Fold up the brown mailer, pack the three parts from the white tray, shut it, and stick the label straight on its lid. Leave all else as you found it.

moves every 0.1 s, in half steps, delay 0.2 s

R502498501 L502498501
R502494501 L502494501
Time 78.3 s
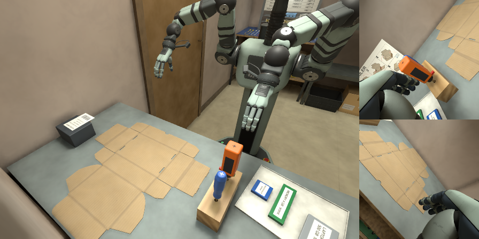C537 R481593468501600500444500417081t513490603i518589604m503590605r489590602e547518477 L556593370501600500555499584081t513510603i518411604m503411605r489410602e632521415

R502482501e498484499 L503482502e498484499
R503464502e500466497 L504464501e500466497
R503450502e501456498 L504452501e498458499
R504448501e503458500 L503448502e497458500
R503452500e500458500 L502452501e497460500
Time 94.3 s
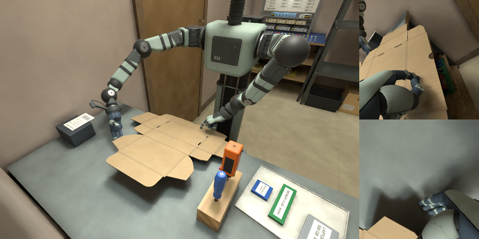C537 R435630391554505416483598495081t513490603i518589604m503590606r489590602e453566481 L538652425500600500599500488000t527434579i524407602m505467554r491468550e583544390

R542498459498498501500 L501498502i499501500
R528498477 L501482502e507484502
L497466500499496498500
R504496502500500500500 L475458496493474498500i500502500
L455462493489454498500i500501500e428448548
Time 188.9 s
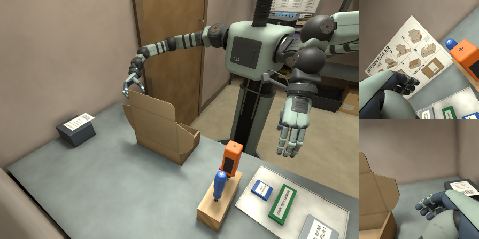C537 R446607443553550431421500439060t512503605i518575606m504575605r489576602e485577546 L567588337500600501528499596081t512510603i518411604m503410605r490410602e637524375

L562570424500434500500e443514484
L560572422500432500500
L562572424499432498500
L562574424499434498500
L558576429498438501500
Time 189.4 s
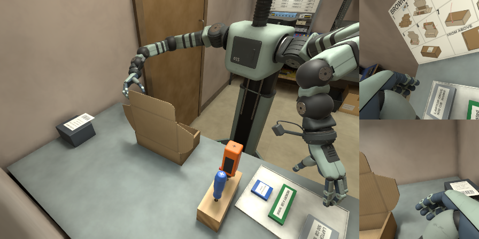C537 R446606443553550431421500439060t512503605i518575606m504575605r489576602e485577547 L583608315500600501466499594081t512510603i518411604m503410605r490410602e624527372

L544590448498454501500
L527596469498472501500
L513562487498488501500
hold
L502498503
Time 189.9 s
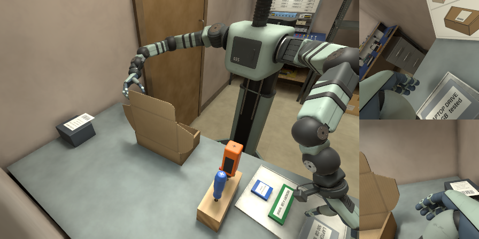C537 R446607443553550431421500439060t512503605i518575606m504575605r489576602e485577547 L595631301500600501430500571081t512510603i518411604m503410605r490410602e607546367

L502496503500500500500
L501498502
hold
hold
hold
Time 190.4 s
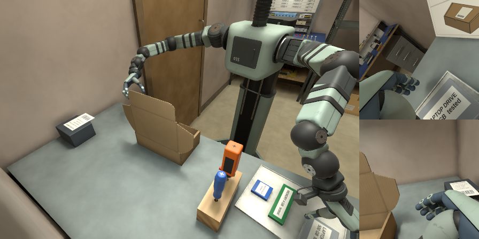C537 R446606443553550431421500439060t512503605i518575606m504575605r489576602e485577547 L595631300500600500429500571081t512510603i518411604m503410605r490410602e606548366

hold
L499498503
hold
hold
hold
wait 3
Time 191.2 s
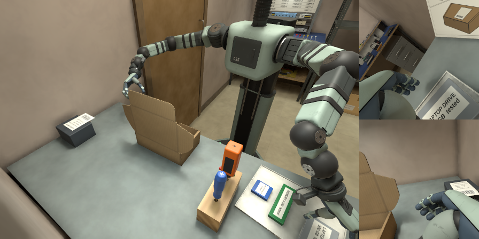C537 R446606443553550431421500439060t512503605i518575606m504575605r489576602e485577547 L594631300500600500429500571081t512510603i518411604m503410605r490410602e606548366

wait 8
L503530491500494500500
L505558479500490500500
L503558483500492500500
L500540493
L503528501
L505522504
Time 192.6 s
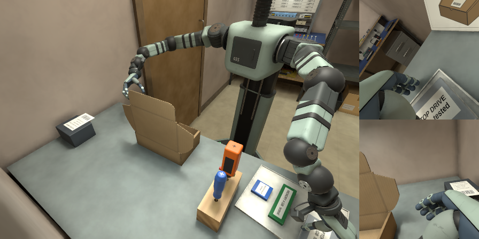C537 R446607443553550431421500439060t512503605i518575606m504575605r489576602e485577547 L595642297500600501426500567081t512510603i518411604m503410605r490410602e599559367

L503520505
R502500499
Lt500497501
L501516504499500496500t500496501
hold
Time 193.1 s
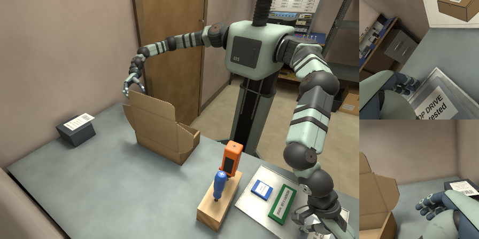C537 R446606444553550431421500439060t512503605i518575606m504575605r489576602e485577547 L595644297498600500425498567081t512513602i518411604m503410605r490410602e598563368

Lt501495502
Lt501495502
Lt501494502
hold
hold
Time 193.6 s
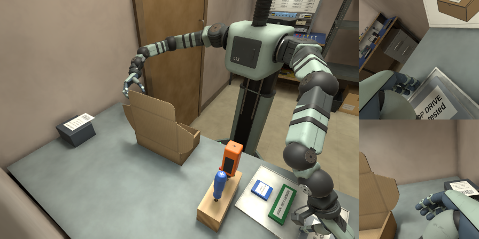C537 R446606444553550431421500439060t512503605i518575606m504575605r489576602e485577547 L595644297498600501425498566081t512513602i518411604m503410605r490410602e598563368

Lt501494502
Lt502494502
hold
Lt502493502
hold
Lt502493502
Lt502492502
hold
Lt502492502
Lt502492502
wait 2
Lt502493501
Lt502494501
Lt502496501
Lt502497500
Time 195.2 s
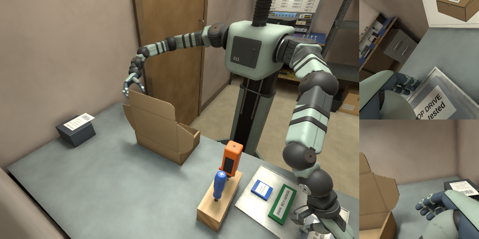C537 R446606444553550431421500439060t512503605i518575606m504575605r489576602e485577547 L594644297498600501425498566081t512510603i518411604m503410605r490410602e598563368

hold
Lt503496501
Lt503497501
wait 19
L504502502
L505488504
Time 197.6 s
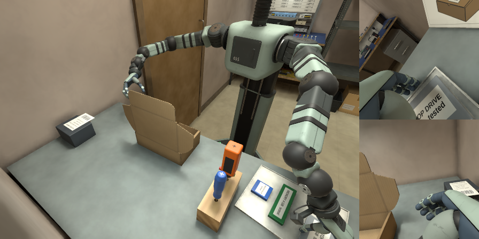C537 R446606444553550431421500439060t512503605i518575606m504575605r489576602e485577547 L594644297498600501425498567081t513510603i518411604m503410605r490410602e598563368

L504486509498504497500
L501488519498508497500t500498500
L499498520497508499500t498502500
L499508516t498503500
L500516507500502500500t498503500
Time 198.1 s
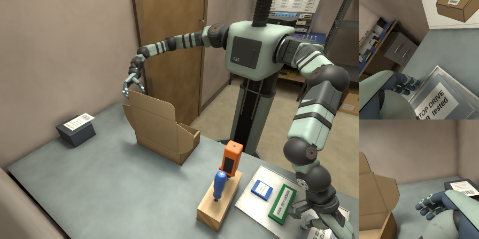C537 R446606443553550431421500439060t512503605i518575606m504575605r489576602e485577547 L594642299500600500428500569081t515507603i518411604m503410605r490410602e601557367

L502520503
hold
L501502502
hold
hold
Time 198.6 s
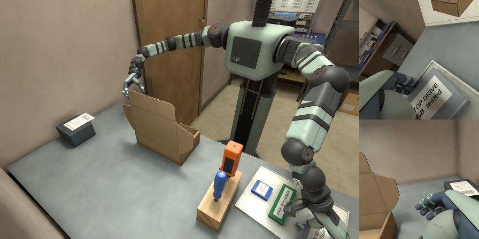C537 R446607443553550431421500439060t512503605i518575606m504575605r489576602e485577547 L594645300500600500429500571081t513511603i518411604m503410605r490410602e602558366

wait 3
L503502501
hold
hold
Lt500499500i500505501m501502500r500501500
Lt500496501i500508501m500505500r500505500
Lt500496501i500507501
Lt500493501i500505500m500506500r500504500
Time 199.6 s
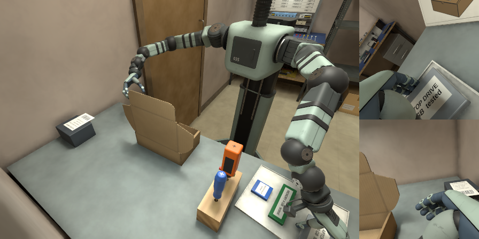C537 R446606444553550431421500439060t512503605i518575606m504575605r489576602e485577547 L594645300500600500429500570081t513510603i518411604m503410605r490410602e601558367

Lt500497501i499500500m500506501r500504500
Li500499500m500507501r500504500
Lr500504500
Lt500498500r500499500
Lt500499500m500506500
Li500501500
